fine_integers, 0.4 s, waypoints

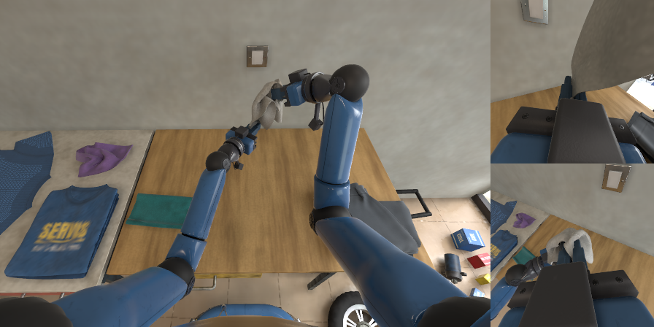R 656 -91 1255, 66 54 -53, 64 -77 0, 8. L 700 -39 1090, 84 -53 -8, -54 -84 -1, 6. Base. Head 0 52. Camera 106 0 1625, 62 0 -78, 0 -100 0
65599,-9071,125527,-23461,-8431,-13054,819,70016,-3863,108954,19892,-5844,18306,639,0,0,0,-10,9023

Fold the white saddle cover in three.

65563,-9079,128031,-23453,-8443,-13049,595,70096,-3877,111370,19927,-5863,18166,253,13,-52,1,-30,9028
